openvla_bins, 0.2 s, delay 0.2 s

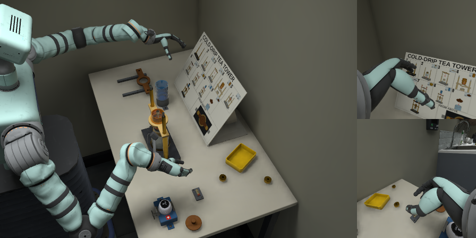R 26 166 1301, 57 4 82, 68 55 -50, 18, tips 13 18 104, 13 60 105, 5 36 62. L -6 -282 1554, 64 74 19, -56 62 -54, 81, tips 13 11 103, 18 -89 104, 3 -89 105. Base. Camera 2012, -1 -67 -75

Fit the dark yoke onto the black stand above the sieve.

127 126 128 127 128 128 55 128 128 128 128 128 128 128 128 128 127 127 129 127 128 128 255 128 128 128 128 128 128 128 128 128 130 117 135
